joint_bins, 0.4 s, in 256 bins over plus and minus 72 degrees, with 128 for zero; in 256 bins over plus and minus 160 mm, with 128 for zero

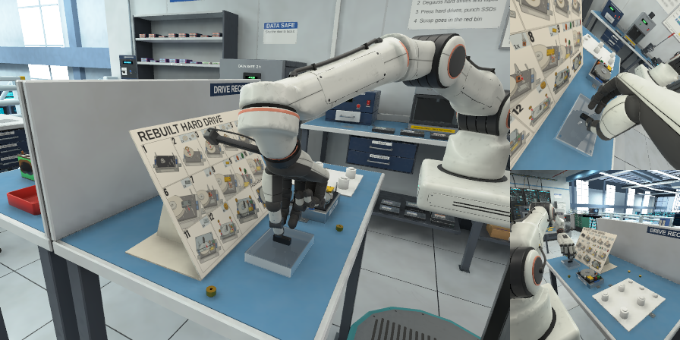R joints -62 65 43 -71 137 99, 433 509 64, 0 -5 -100, 1 -100 5, 22, tips 22 46 175, 33 89 177, 9 89 177, -14 58 90, -30 56 82. Torso joints 590. Base. Camera 218 1053 369, 45 -84 -31, -88 -48 4

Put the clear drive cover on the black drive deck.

128 128 128 129 127 129 56 128 125 129 128 130 129 128 130 129 128 128 130 128 128 130 128 128 128 128
